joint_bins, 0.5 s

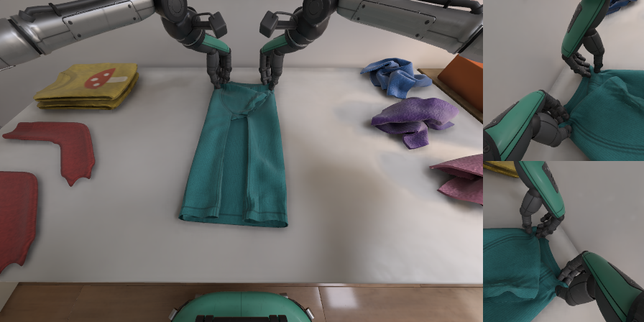R joints 119 32 -93 76 85 -57 18, 714 -80 818, -1 -1 -100, 87 49 -1, 7, tips 16 35 125, 21 57 126, 4 56 126, -13 55 122, -28 61 109. L joints 117 29 -91 72 88 -56 11, 720 59 817, 1 -1 -100, -82 57 -1, 8, tips 15 -34 124, 21 -58 126, 4 -56 126, -12 -58 122, -28 -59 109. Torso joints 79. Base. Head 0 32. Camera 245 0 1084, 59 0 -81, 0 -100 0

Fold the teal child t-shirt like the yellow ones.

128 128 128 129 128 128 128 0 129 138 124 128 119 126 129 123 126 128 124 128 128 120 128 128 129 128 129 128 128 128 1 128 123 128 128 133 127 128 133 127 128 134 128 128 134 128 128 128 128 128 128 128
